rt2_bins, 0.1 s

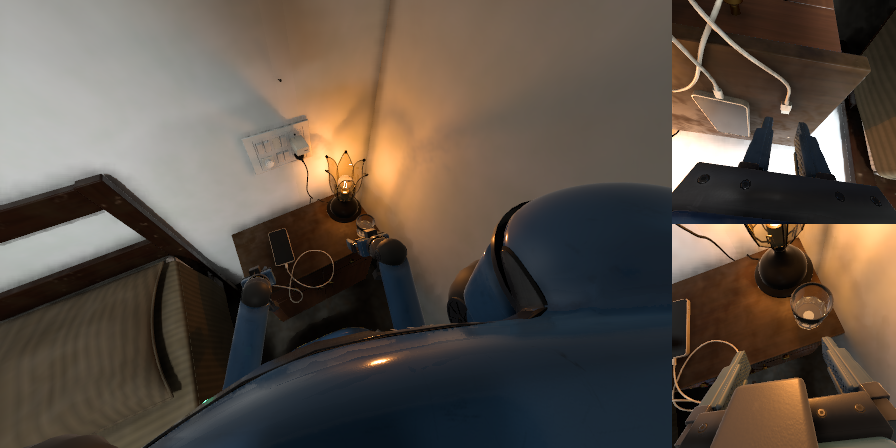R 421 -253 739, 64 -3 -77, -6 -100 0, 94. L 470 122 649, 63 5 -77, -7 100 0, 29. Base. Camera 96 -25 1426, 51 -20 -84, -36 -93 0

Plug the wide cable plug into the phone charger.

0 128 128 128 128 128 128 1 129 128 125 131 111 130 176 128 128 128
